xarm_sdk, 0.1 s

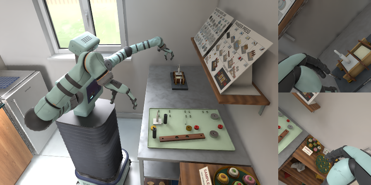R 441 -323 443, 1 0 -100, 100 0 1, 81, tips 13 -10 103, 18 89 104, 3 90 105. L 487 692 202, 4 6 -100, -96 -28 -5, 29, tips 13 -19 105, 20 -60 106, 5 -60 105. Base. Camera 676 -824 874, -26 78 -57, 96 28 -4
right.set_servo_cartesian([441.3, -322.9, 443.4, 179.5, 0.3, 90.0])
right.set_gripper_position(850)
right.move_thumb(12.6, -10.3, 103.3)
right.move_index(17.8, 89.0, 104.3)
right.move_middle(3.4, 89.6, 105.3)
left.set_servo_cartesian([486.8, 691.7, 202.0, -177.1, 2.5, -73.9])
left.set_gripper_position(305)
left.move_thumb(12.9, -18.5, 104.6)
left.move_index(20.1, -59.8, 105.7)
left.move_middle(5.5, -60.3, 105.0)
base.move(0.0, 0.0, 0.0)

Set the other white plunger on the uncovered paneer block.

right.set_servo_cartesian([451.6, -324.6, 438.6, 180.1, 0.1, 90.0])
left.set_servo_cartesian([494.9, 689.3, 198.8, -177.5, 2.6, -73.9])
left.set_gripper_position(308)
left.move_thumb(13.1, -18.3, 104.6)
left.move_index(20.1, -59.8, 105.6)
left.move_middle(5.4, -60.4, 104.9)
base.move(-8.1, 1.2, 0.0)
